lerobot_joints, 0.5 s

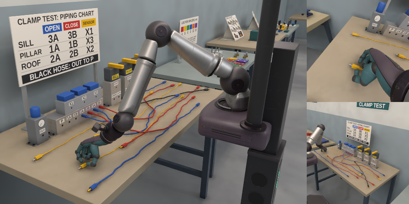R joints -28 60 25 97 55 -36 -14, 488 420 6, 5 42 -91, 99 -12 0, 13, tips 17 27 106, 18 67 107, 6 43 75, -10 40 66, -21 39 60. Torso joints 742. Base. Camera -234 1180 671, 46 -81 -37, -87 -50 2
{"j1.pos": -28.3, "j2.pos": 60.0, "j3.pos": 25.4, "j4.pos": 96.9, "j5.pos": 55.5, "j6.pos": -35.7, "j7.pos": -14.0, "grip.pos": 13, "thumb_x.pos": 17.4, "thumb_y.pos": 27.4, "thumb_z.pos": 106.0, "index_x.pos": 17.5, "index_y.pos": 66.7, "index_z.pos": 107.4, "middle_x.pos": 5.7, "middle_y.pos": 43.4, "middle_z.pos": 74.9, "ring_x.pos": -9.9, "ring_y.pos": 40.3, "ring_z.pos": 66.1, "little_x.pos": -21.3, "little_y.pos": 39.4, "little_z.pos": 60.0, "t1.pos": 742.1, "forward.pos": 0.0, "left.pos": 0.0, "turn_left.pos": 0.0}

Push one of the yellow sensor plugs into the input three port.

{"j1.pos": -28.7, "j2.pos": 62.0, "j3.pos": 25.3, "j4.pos": 95.7, "j5.pos": 54.1, "j6.pos": -36.3, "j7.pos": -12.9, "grip.pos": 13, "thumb_x.pos": 17.4, "thumb_y.pos": 27.2, "thumb_z.pos": 106.0, "index_x.pos": 17.2, "index_y.pos": 65.8, "index_z.pos": 107.4, "middle_x.pos": 6.0, "middle_y.pos": 43.6, "middle_z.pos": 75.6, "ring_x.pos": -9.9, "ring_y.pos": 40.4, "ring_z.pos": 65.8, "little_x.pos": -21.1, "little_y.pos": 39.3, "little_z.pos": 60.1, "t1.pos": 742.1, "forward.pos": 0.0, "left.pos": -0.1, "turn_left.pos": 0.0}
